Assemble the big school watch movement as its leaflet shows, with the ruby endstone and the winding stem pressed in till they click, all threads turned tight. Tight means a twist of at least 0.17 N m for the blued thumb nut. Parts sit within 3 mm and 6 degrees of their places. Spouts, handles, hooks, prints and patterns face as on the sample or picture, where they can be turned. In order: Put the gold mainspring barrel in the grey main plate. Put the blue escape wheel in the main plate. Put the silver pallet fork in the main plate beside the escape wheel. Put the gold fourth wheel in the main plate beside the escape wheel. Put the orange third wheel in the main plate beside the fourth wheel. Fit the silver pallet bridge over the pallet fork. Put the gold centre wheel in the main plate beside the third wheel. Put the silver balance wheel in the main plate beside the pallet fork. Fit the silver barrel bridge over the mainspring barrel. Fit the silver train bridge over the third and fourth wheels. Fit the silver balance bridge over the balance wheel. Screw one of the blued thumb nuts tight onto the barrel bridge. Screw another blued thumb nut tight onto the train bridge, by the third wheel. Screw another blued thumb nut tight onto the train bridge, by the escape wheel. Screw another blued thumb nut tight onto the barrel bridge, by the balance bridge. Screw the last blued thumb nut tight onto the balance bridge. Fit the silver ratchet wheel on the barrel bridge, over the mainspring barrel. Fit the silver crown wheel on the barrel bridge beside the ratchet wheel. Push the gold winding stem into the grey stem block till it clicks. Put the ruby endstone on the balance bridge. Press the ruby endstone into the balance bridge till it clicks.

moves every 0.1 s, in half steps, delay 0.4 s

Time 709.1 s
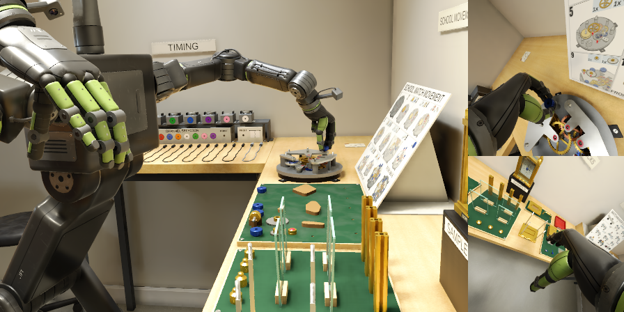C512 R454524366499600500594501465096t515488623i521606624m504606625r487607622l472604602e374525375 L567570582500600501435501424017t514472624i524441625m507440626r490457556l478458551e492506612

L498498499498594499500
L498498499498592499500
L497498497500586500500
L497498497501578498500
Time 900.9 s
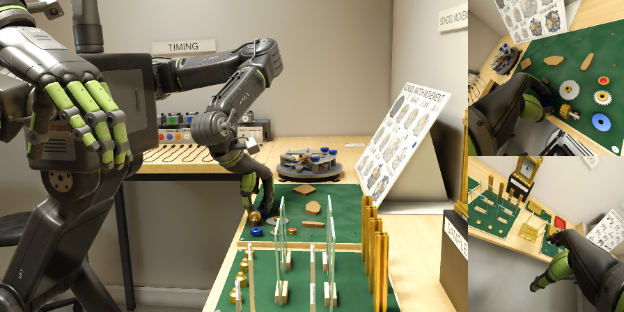C512 R454525366499600500594501465096t515488623i521606624m504606625r487607622l472604602e374525375 L506583478500600499423500436017t515470625i524438626m506438625r490460560l479460555e516502524

hold
L499496504r500499499
Lr500499499
Lt501490497
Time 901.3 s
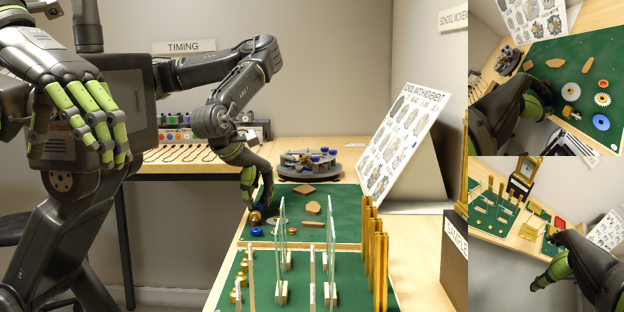C512 R454524366499600500594501465096t515488623i521606624m504606625r487607622l472604602e374525375 L507580478500600499423500436017t515470625i524438626m506438625r490459559l479459553e516500524

L500496503r499499499l500499499
L501484511500498500500
L504474524500496500500m500504499
L513468554498488499500e509474549
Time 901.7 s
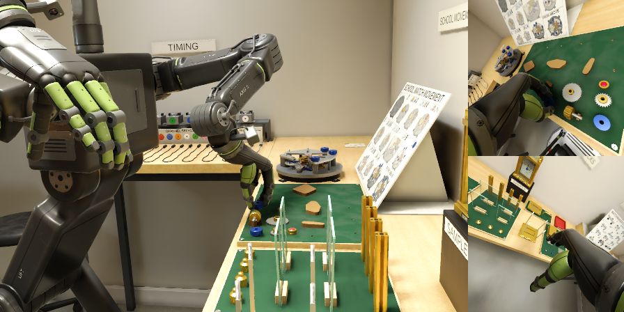C512 R454524366499600500594501465096t515488623i521606624m504606625r487607622l472604602e374525375 L507579478500600499423500436017t515470625i524438626m506438625r490458557l478459552e516500525

L523468583498482499500e506454566
L527468600500478500500e501444581
L528466602502476501500e499458590
L526468601502476501500e499474597
